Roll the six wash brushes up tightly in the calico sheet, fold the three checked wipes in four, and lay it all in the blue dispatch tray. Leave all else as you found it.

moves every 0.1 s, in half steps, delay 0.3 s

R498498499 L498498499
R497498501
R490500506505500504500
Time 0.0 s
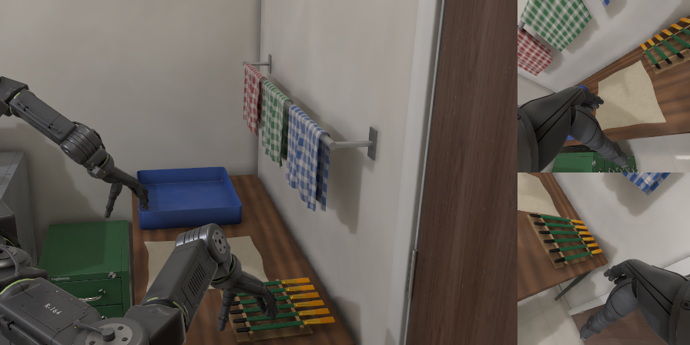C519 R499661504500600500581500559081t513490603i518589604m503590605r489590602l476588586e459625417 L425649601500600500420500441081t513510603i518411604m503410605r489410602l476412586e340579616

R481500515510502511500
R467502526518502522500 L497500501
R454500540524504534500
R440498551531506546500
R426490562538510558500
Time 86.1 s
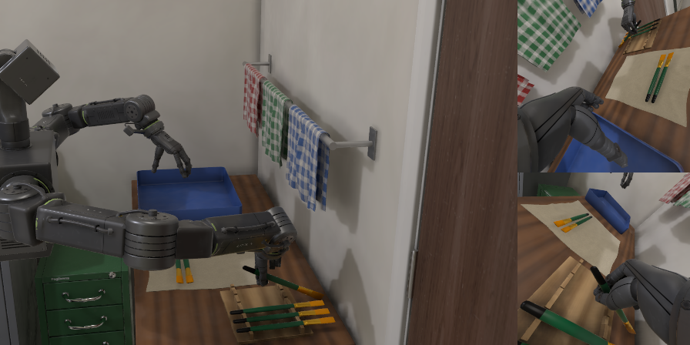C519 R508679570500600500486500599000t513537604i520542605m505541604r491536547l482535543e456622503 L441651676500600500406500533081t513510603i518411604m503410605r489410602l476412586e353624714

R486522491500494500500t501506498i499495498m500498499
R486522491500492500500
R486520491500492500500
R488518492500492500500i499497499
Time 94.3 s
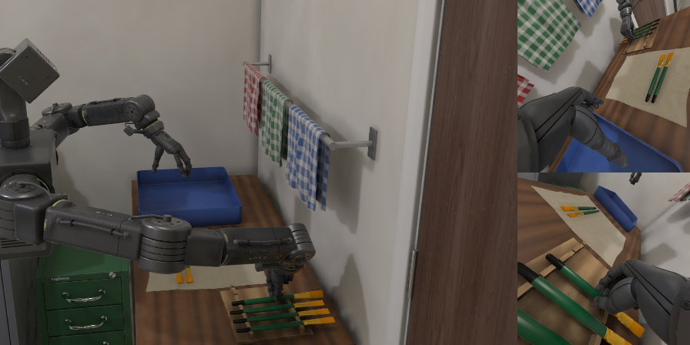C519 R516687569501600500476500597005t513532604i520549605m505549605r492534549l482534544e460629513 L441651676500600500406500533081t513510603i518411604m503410605r489410602l476412586e353624714

R489480504502508501500m500499500
R486480506503508499500t500496502i500501501m500500501r500499508l500499507
R487484505500508500500t500497501r500498507l500499506
R490490502500504500500t501502499i499499500m500498499r500499503l500500503
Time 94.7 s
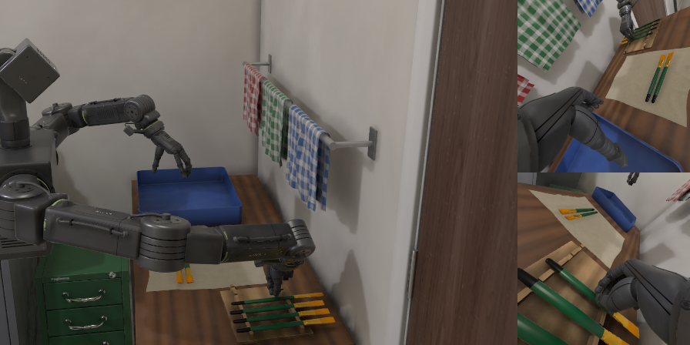C519 R516685570500600500478500598000t512536602i520545604m505546604r491535548l482534544e460627513 L441651676500600500406500533081t513510603i518411604m503410605r489410602l476412586e353624714

R496496500t500498501i500500501m500501500r500500502l500500501
hold
Ri501501500m500501501
R498500499498500499500l501500501
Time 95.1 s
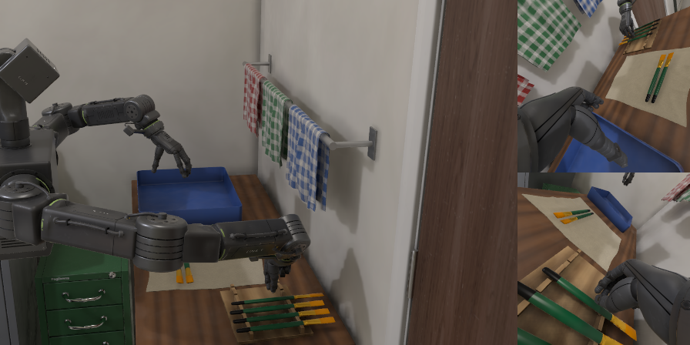C519 R514683570500600500482500598000t513535603i520546605m505546605r491534554l482533549e459626510 L441651676500600500406500533081t513510603i518411604m503410605r489410602l476412586e353624714

R498500499495500497500t500496500i500504499m500503500
R500500500490498497500i500504500
R502500501486498498500m500503500
R503502499482498496500t500495500i500505500m500505500
R503504499478498496500i500504500
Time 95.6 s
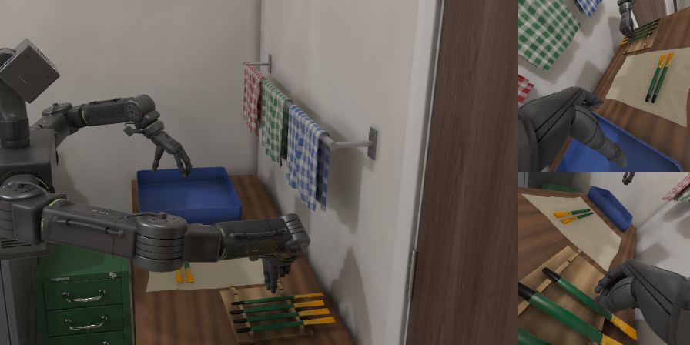C519 R514683570500600499482501598004t512531605i520547605m505547605r491534556l482533550e459626510 L441651676500600500406500533081t513510603i518411604m503410605r489410602l476412586e353624714

R503506499478496496500t500493500i500506500m500507500
R504506502478496496500
R503508499480496495500i500503500
R502512501483496494500
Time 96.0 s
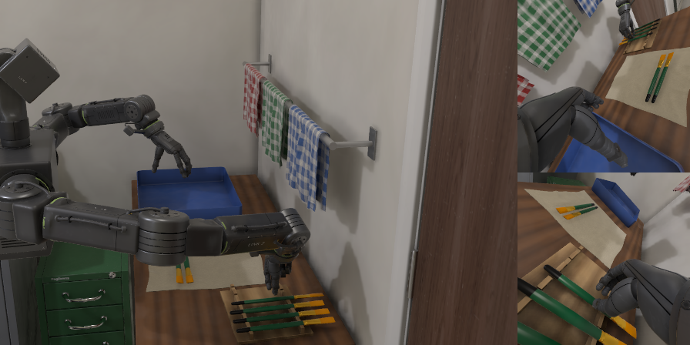C519 R515683570502599490481510598014t512526604i520553605m505553605r491534556l482533550e460624512 L441651676500600500406500533081t513510603i518411604m503410605r489410602l476412586e353624714

R501516498485498495500
R500518500488498497500
R500516500490498497500
R498516499490498497500
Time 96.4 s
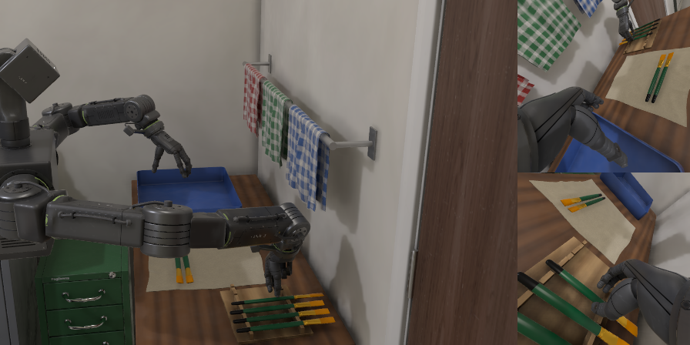C519 R515685570505598478479522595024t512521604i520557605m505558605r491534556l482533550e461623516 L441651677500600500406500533081t513510603i518411604m503410605r489410602l476412586e353624714

R498512499492498498500
R498508499
hold
hold
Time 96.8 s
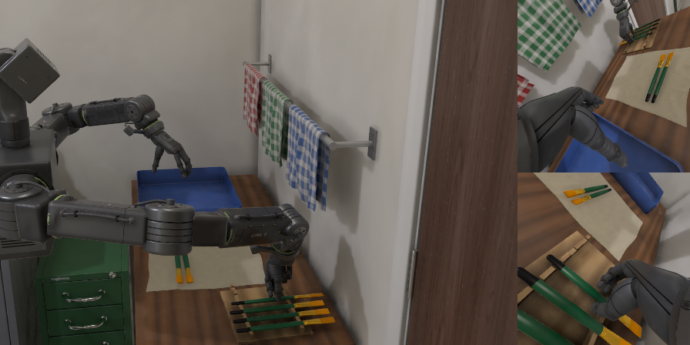C519 R516688570506596472479529593024t512521604i520557605m505558605r491534556l482533550e462623519 L441651676500600500406500533081t513510603i518411604m503410605r489410602l476412586e353624714

hold
Rt500501500m500499500
Rt500505500i500496500m500495500
hold
Rt500505500i500496500m500495500
Rt500504500i500496500m500495500
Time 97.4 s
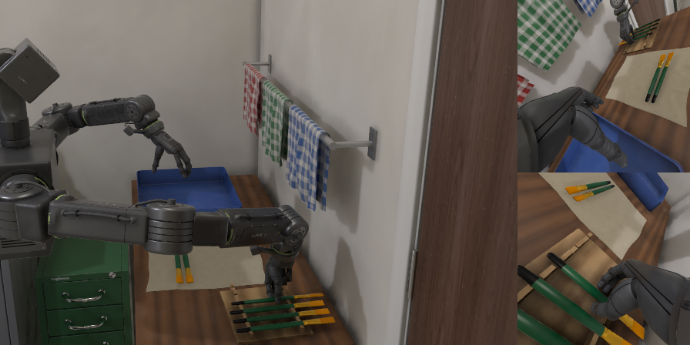C519 R516689570507595470478531593024t512521604i520557605m505558605r491534556l482533550e462623520 L441651676500600500406500533081t513510603i518411604m503410605r489410602l476412586e353624714

Rt500504500i500496500m500495500
Rt500501500i500496500m500499500
Ri500499500m500499500
Rt501506498i499499499m500497498r500500499l500500499
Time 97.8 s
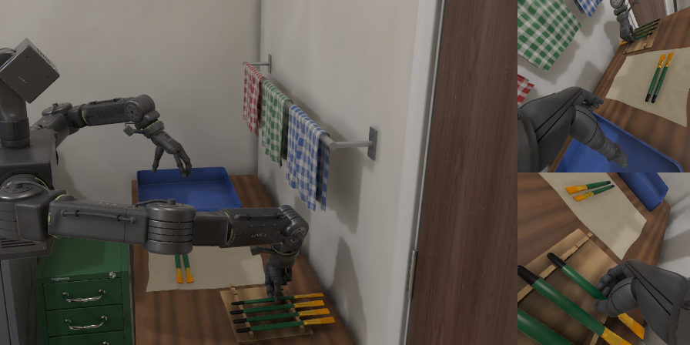C519 R516689570507595470478531593013t512527605i520553605m505552605r491534556l482533550e462623520 L441651677500600500406500533081t513510603i518411604m503410605r489410602l476412586e353624714

Rt501511497i499497499m499495498r500500497l500500498
Ri499496499
Rl501500498
Rm500495498r500500498l501500498
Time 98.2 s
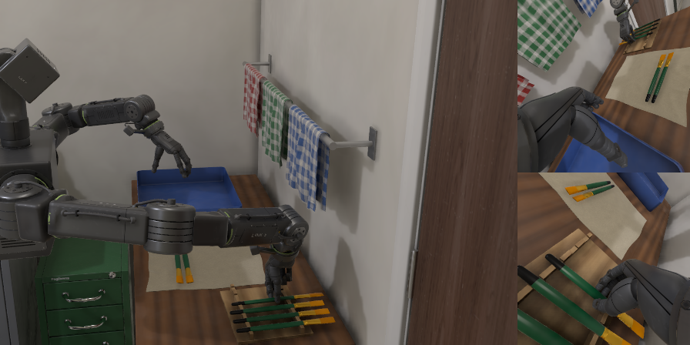C519 R516689570507595470478531593011t512527605i520551605m506551606r491534556l482533550e462623520 L441651677500600500406500533081t513510603i518411604m503410605r489410602l476412586e353624714

Rr500500498
Rt501508498r500500498l500500498
hold
Ri499496498m500495498r500500498l500500498
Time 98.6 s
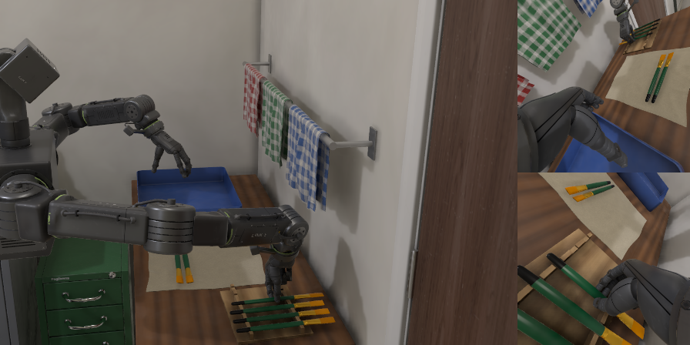C519 R516689570507595470478531593010t512529604i520551605m505550605r492534553l483533547e462623520 L441651677500600500406500533081t513510603i518411604m503410605r489410602l476412586e353624714

hold
hold
Rt500505498i500498499m500497499r500500499
Rt500501500i500500501m500499500r500500501
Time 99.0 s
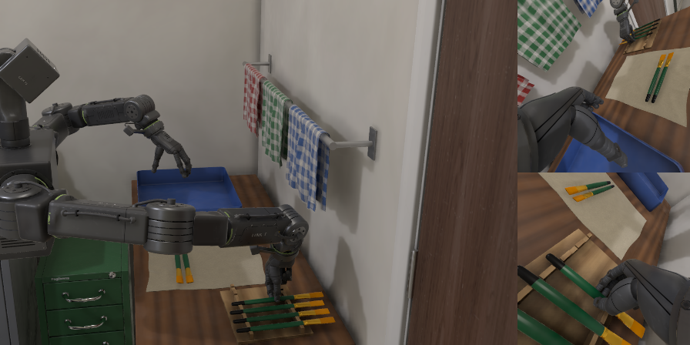C519 R516689570507595470478531593008t512529604i520550605m505550605r492534551l482533545e462623520 L441651677500600500406500533081t513510603i518411604m503410605r489410602l476412586e353624714

Rt500499500i500501500m500501500r500500501l500500501
Rt500499500i500502500m500502500
Rt500498500i500502500m500503500
R499502497t500498500i500503500
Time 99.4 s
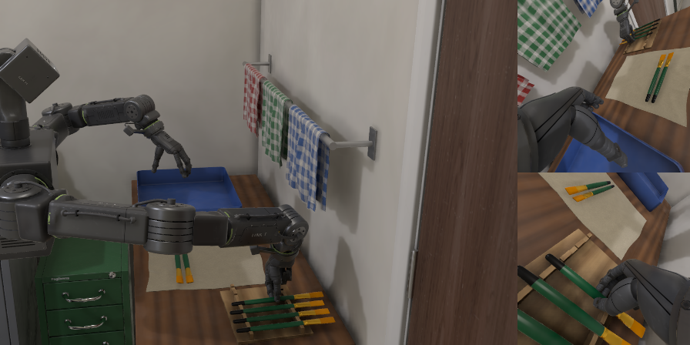C519 R516689570507595470478531593009t512529604i519550605m506550605r492533549l482533544e462623520 L441651677500600500406500533081t513510603i518411604m503410605r489410602l476412586e353624714

Rt500498500i500501500
Rm500501500r500500501l500500501
Rr500500502l500500502
Ri500501500m500501500l500500503
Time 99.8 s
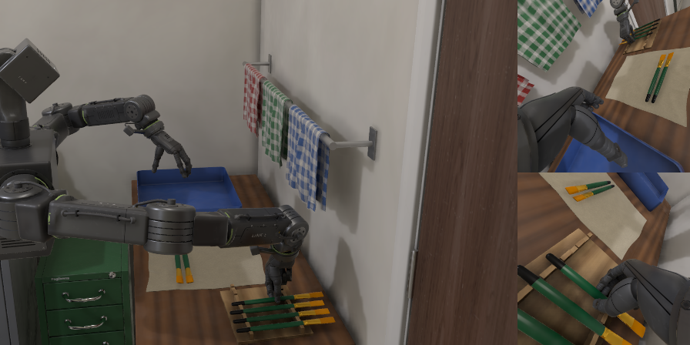C519 R516689570507595470478531593014t512526605i519552605m506553605r492534550l482533545e462623520 L441651676500600500406500533081t513510603i518411604m503410605r489410602l476412586e353624714

Rt501499500r500500502
Rr500500502
Rl500500501
Rr500500502l500500501
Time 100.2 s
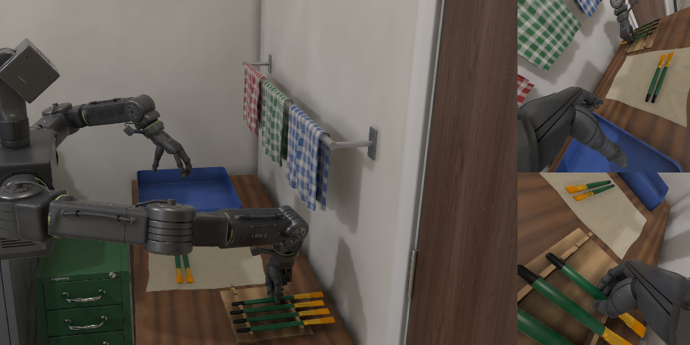C519 R516689570507595470478531593016t512525604i519553605m506554605r492533552l482533548e462624520 L441651676500600500406500533081t513510603i518411604m503410605r489410602l476412586e353624714

Rt500505500i501497501m500495500l501500501
hold
Rt500505500i500495500m500495500
Rt499500500i500493500m500494500
Rt500499500i500494500m500499500
Ri500493500
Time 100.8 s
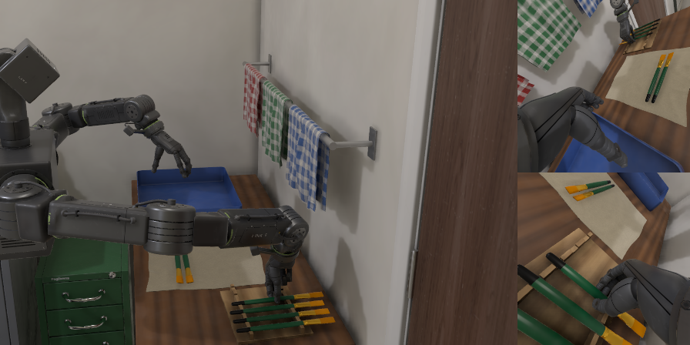C519 R516689570507595470478531593012t513527605i520552606m506551605r492533555l482533550e462624520 L441651676500600500406500533081t513510603i518411604m503410605r489410602l476412586e353624714

Rt501506499i499498499m499498499
Rt501512497i499497498m499495498r500501498l500500499
Rr500500497l500500498
Ri499497498m500495498
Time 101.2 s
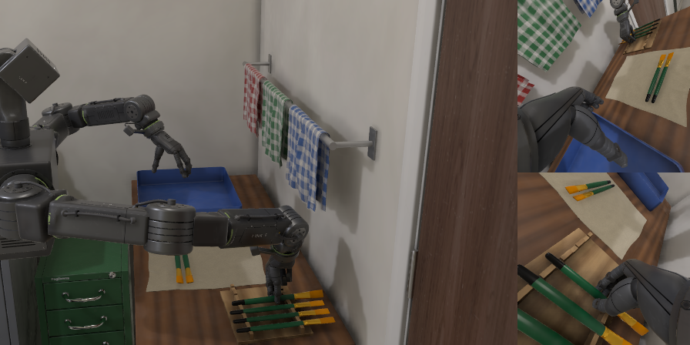C519 R516689570507595470478531593008t513527605i521546606m506548606r492533555l482533550e462624520 L441651676500600500406500533081t513510603i518411604m503410605r489410602l476412586e353624714

Rt500508497i499496498r500500498l500500498
Rr500500498l500500498
Ri499496499r500500498
Rr500500498l500500498
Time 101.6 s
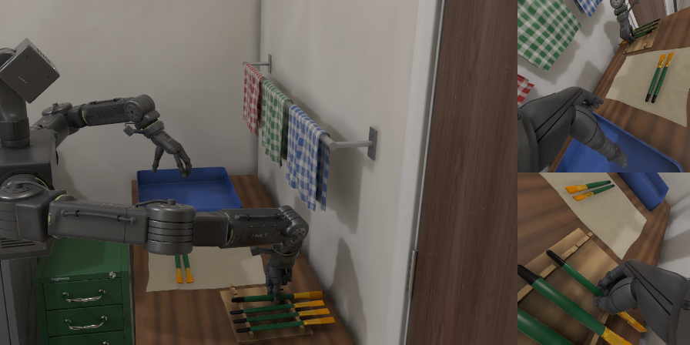C519 R516689570507595470478531593004t513530605i520546605m505547605r492534553l482533548e462624520 L441651676500600500406500533081t513510603i518411604m503410605r489410602l476412586e353624714

hold
hold
Rr500501499l500501499
R498496499
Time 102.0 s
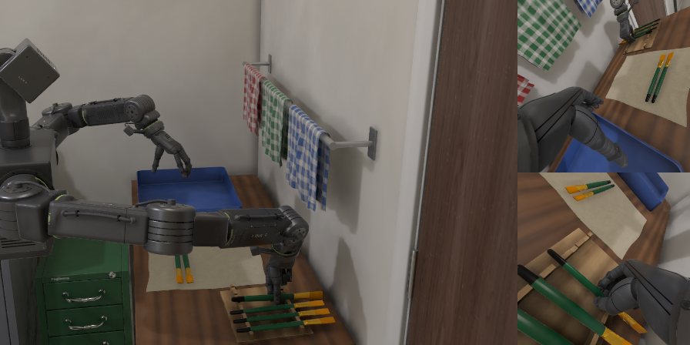C519 R516689570507595470478531593004t513530604i520546605m505546605r492533550l482533546e462624520 L441651676500600500406500533081t513510603i518411604m503410605r489410602l476412586e353624714

R498494499498498499500
R498490499
R496488498r499501499
R496486498
R496484498
R496482500503502499500
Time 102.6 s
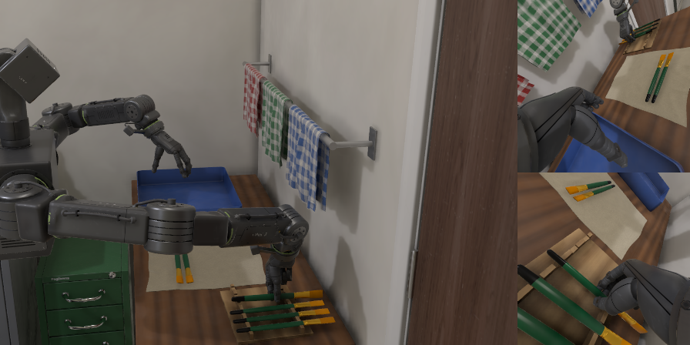C519 R516688570507595469478531592004t513530604i520546605m505546605r492534549l482534544e462623520 L441651676500600500406500533081t513510603i518411604m503410605r489410602l476412586e353624714

R493482501504504500500e498484495
R489480504504508500500e496484489
R485478504504510500500
R484478506505510503500
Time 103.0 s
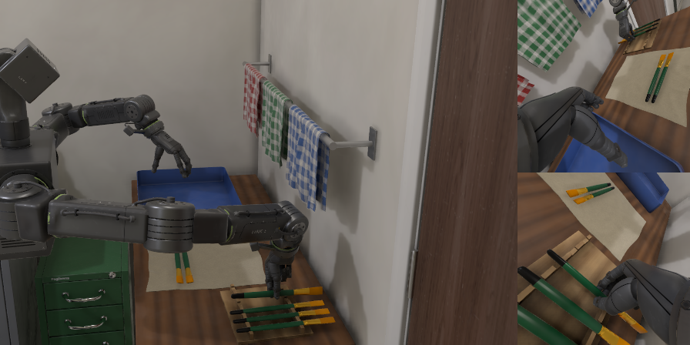C519 R516686570508595469478531592004t513530604i520546605m505546605r491535548l482534544e462622519 L441651676500600500406500533081t513510603i518411604m503410605r489410602l476412586e353624714

R485478504505510503500t499507498
R485482504505508503500
R488486503504508500500
R490490502
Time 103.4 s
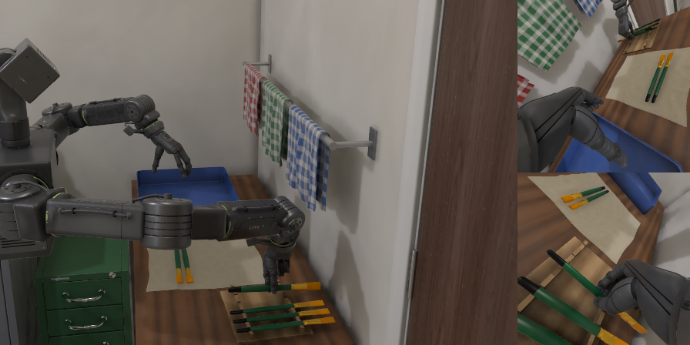C519 R514683571506596472482529594004t513530604i520546605m505546605r491535548l482534544e461619517 L441651677500600500406500533081t513510603i518411604m503410605r489410602l476412586e353624714

R496492500
hold
hold
hold
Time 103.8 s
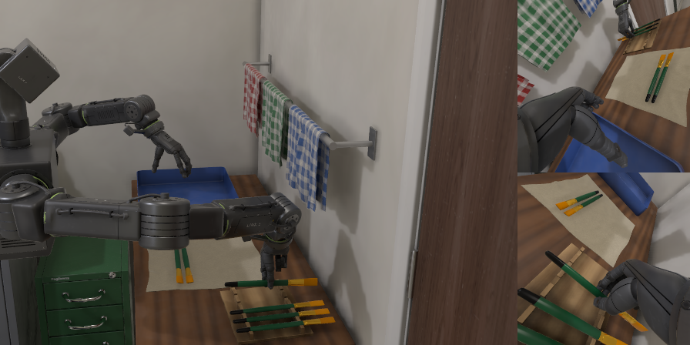C519 R512681572504596474486527595004t512530604i520546605m505546605r491535548l482534544e460618514 L441651676500600500406500533081t513510603i518411604m503410605r489410602l476412586e353624714

R495498502500502500500
R488498506502506501500
R481496513502512501500
R473494518504518500500
R465492526504524500500
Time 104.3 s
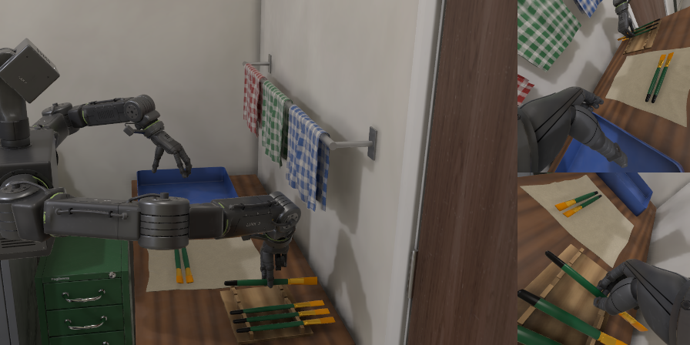C519 R512680572504596474487526596004t512530604i520546605m505546605r491535548l482534544e460618514 L441651676500600500406500533081t513510603i518411604m503410605r489410602l476412586e353624714

R460490532507530499500
R457490535507532499500e492476485
R456490536509532500500
R455490534508532502500
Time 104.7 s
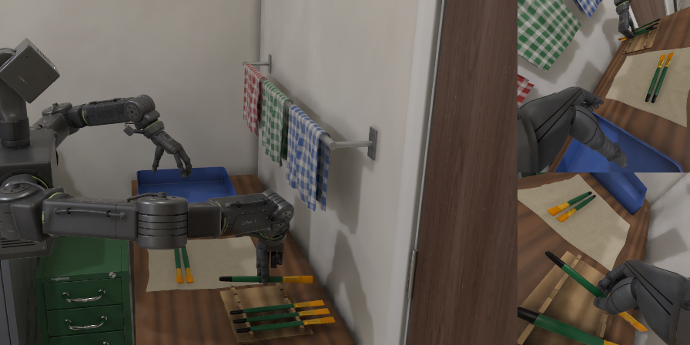C519 R508680575502597475495525597004t512530604i520545605m505546605r491535548l482534544e460617512 L441651676500600500406500533081t513510603i518411604m503410605r489410602l476412586e353624714

R455490534508532502500t500508498i500498499
R454490536506532501500
R454494536507534499500
R453496537505534498500
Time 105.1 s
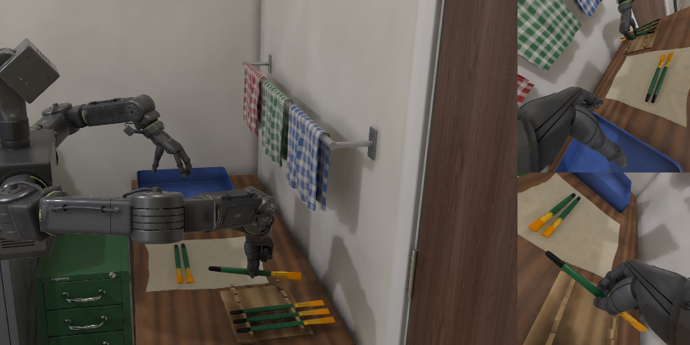C519 R501678581498598479513521597004t512530604i520545605m505546605r491535548l482534544e458613509 L441651677500600500406500533081t513510603i518411604m503410605r489410602l476412586e353624714

R452500539506536496500
R451504541506538496500t501505498i499497499e500464522
R451504543506538496500
R449506542506540496500
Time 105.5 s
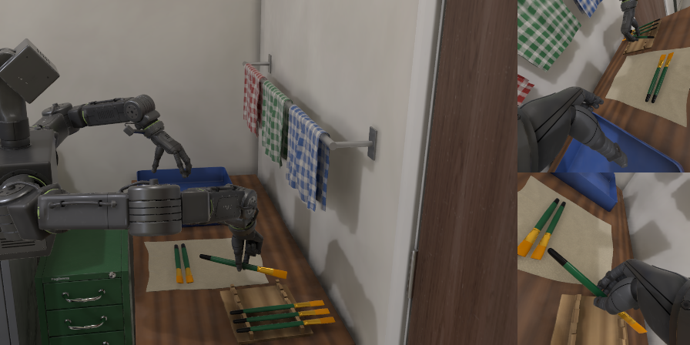C519 R494677587495598483531518593000t512533604i520545605m505544604r491535548l482534544e457609509 L441651676500600500406500533081t513510603i518411604m503410605r489410602l476412586e353624714

R449506542506540496500t500500502i500498501m500498501r500499507l501499506
R449506542504540495500
R449508542504540495500t500502501
R449508542505540494500t501503499i500497499
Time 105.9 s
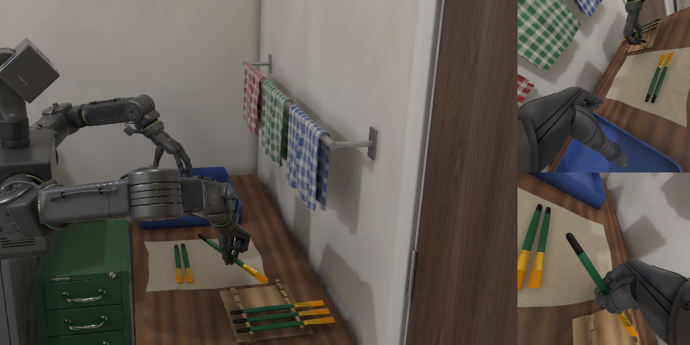C519 R486678594494599487551514585000t513535603i520543604m505543604r491535548l482534544e457603513 L441651677500600500406500533081t513510603i518411604m503410605r489410602l476412586e353624714

R449508542507540495500t501509497i499495498m500496498r500500499l500500499e512502554
R448506544507540495500r500500498l500500498
R451506543507540495500r500500498
R451506543507540495500m499496498r500500498l501500498
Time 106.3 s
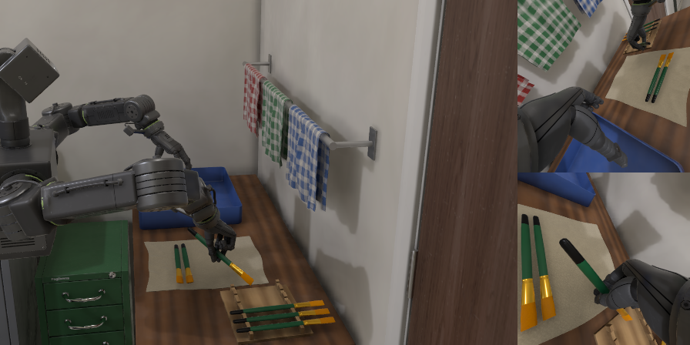C519 R478679601494599491569511572000t512534605i520542606m505543605r491534555l482533550e459602520 L441651677500600500406500533081t513510603i518411604m503410605r489410602l476412586e353624714

R451506543507540495500r500500498l501500498
R449506542505540494500r500500498e504510584
R449506542505538494500r500500498l500500498e497494589
R450508538504536495500r500500498e489488597
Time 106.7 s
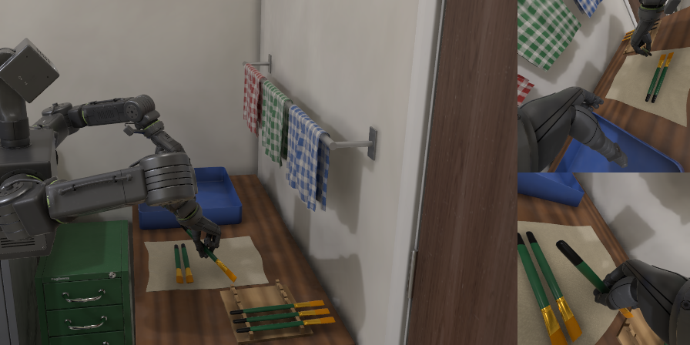C519 R470681609496600495583506555000t513536604i520541605m506542605r491534553l482533548e461603529 L441651677500600500406500533081t513510603i518411604m503410605r489410602l476412586e353624714

R457510535504534495500r500500498l500500498e487490587
R464512529504528497500r500501498l500501499e487494574
R474516523503522499500l500501499e488500561
R481518515501514498500e489500550
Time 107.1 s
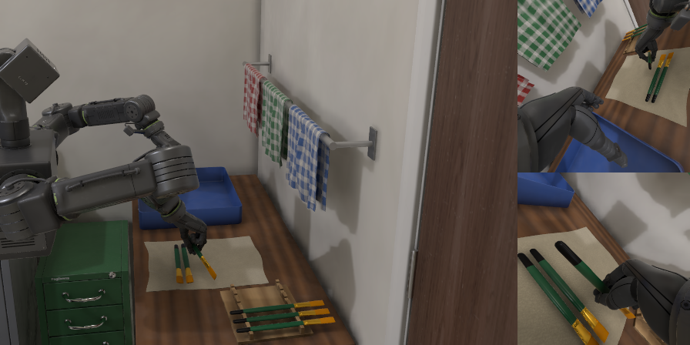C519 R462682616499600499593502536000t512536604i520541605m505542605r492534550l482533546e461603543 L441651677500600500406500533081t513510603i518411604m503410605r489410602l476412586e353624714

R488520512500510500500r500501499e489500541
R489522508500508500500e491502533
R489520508500508500500e493508528
R490520506500508500500e498516523
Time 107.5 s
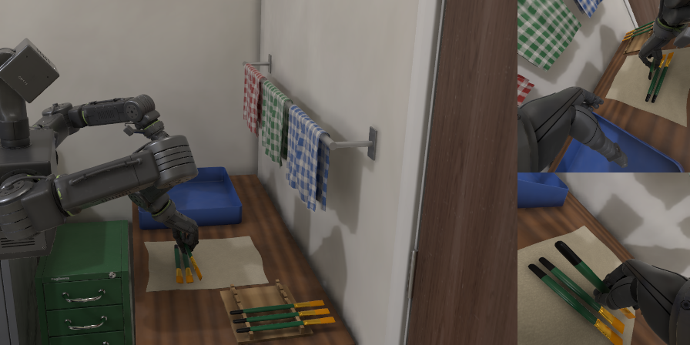C519 R457685621500600500598500522000t512536604i520541605m505542605r492535549l482534544e459602554 L441651677500600500406500533081t513510603i518411604m503410605r489410602l476412586e353624714

R491518505500506500500
R494514504
R496508503
R497504501501502498500
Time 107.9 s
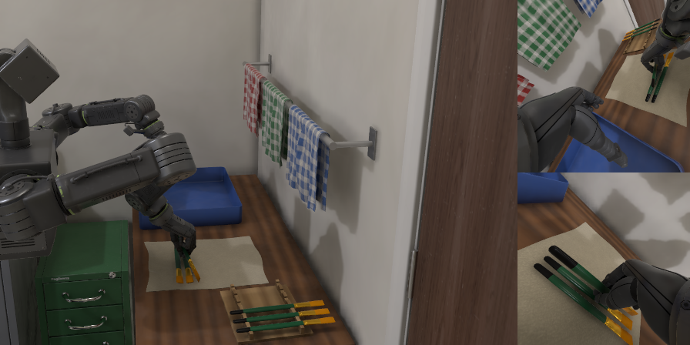C519 R456688622500600500598500518000t512536604i520541605m505542605r492536548l482534544e457603559 L441651677500600500406500533081t513510603i518411604m503410605r489410602l476412586e353624714

hold
hold
hold
hold
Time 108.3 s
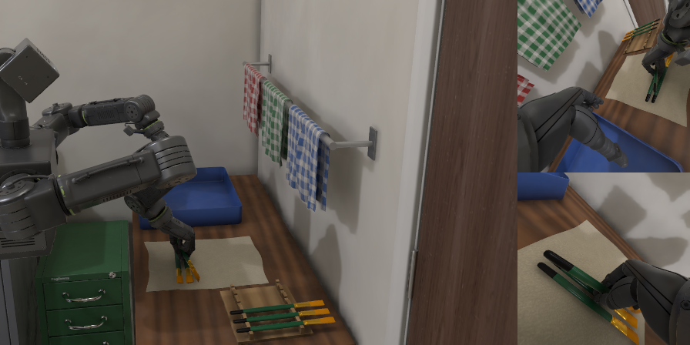C519 R455690623500600500599500516000t512536604i520541605m505542605r492536548l482534544e457605561 L441651677500600500406500533081t513510603i518411604m503410605r489410602l476412586e353624714

R498498499499502502500
R497498501501504503500t502507497e497496505
R496498503500506504500t501505498i499497499m500497499e493488510
R498498504500506504500t500502500i500499500m500499500
R497498505498506504500t500499500i500501500m500501500
